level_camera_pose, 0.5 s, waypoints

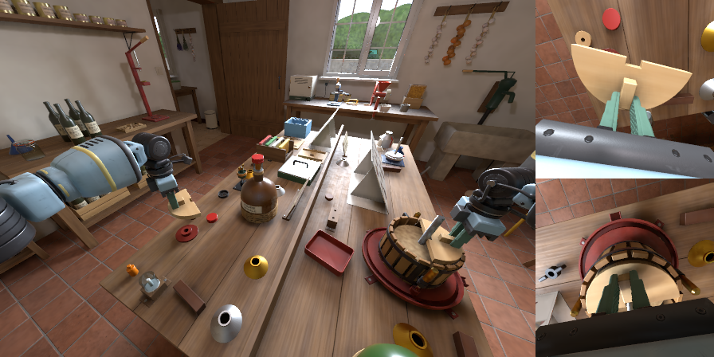R 552 447 331, -1 100 -1, -43 -1 -90, 17. L -320 413 454, -1 100 0, 61 0 -79, 17. Base. Camera 635, 0 57 82, 100 0 0
R638612333499600499457499410017 L420603363499600500561500421017 B500500500

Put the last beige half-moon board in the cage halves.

R638617333499600499457499410032 L420603363500600500561500421000
